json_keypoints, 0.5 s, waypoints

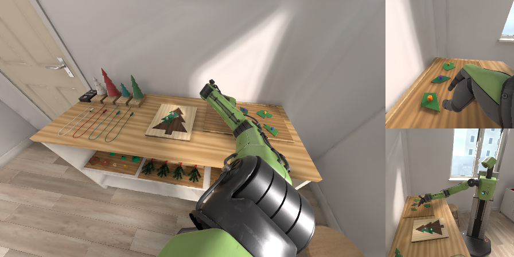R 374 -706 79, 17 -53 -83, -91 -41 8, 15, tips 15 26 124, 15 68 126, 6 44 74, -10 40 66. Base. Head -49 46. Camera 103 -61 562, 46 -52 -72, -75 -66 0
{"arm": {"points": [353.6, -642.8, 178.6, 389.9, -698.8, 77.4, 358.2, -713.4, 80.1], "thumb": [15.3, 25.9, 124.3], "index": [14.8, 68.1, 125.8], "middle": [6.3, 43.6, 74.1], "ring": [-10.1, 40.5, 65.9]}, "base": [0.0, 0.0, 0.000], "head": [-0.849, 0.799]}

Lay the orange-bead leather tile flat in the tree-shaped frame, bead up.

{"arm": {"points": [364.3, -702.5, 145.6, 413.9, -749.4, 45.3, 384.4, -767.8, 45.4], "index": [14.9, 68.4, 125.7], "middle": [6.2, 43.9, 74.3], "ring": [-10.0, 40.4, 66.0]}}
